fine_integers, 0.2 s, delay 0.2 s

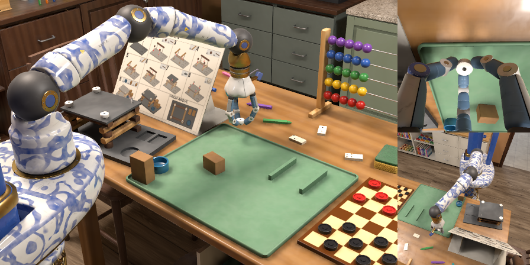R 610 -284 62, 0 0 -100, -77 -64 0, 21, tips 0 -18 146, 17 11 146, -15 8 146. Base. Camera -786 -801 840, 79 37 -48, 41 -91 -4
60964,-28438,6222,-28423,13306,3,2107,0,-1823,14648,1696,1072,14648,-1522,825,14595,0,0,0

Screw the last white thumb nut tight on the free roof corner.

60293,-25961,15017,-28525,13122,71,612,0,-922,14348,596,172,14148,-522,325,14194,5,-4,-5
